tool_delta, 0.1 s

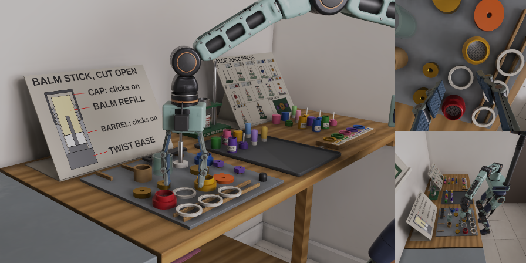R -27 389 1019, 0 100 0, 99 0 -13, 70. Base. Camera 441, 0 26 97, 100 -1 0

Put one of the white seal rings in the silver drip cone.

R500501515500500500500 B500500500
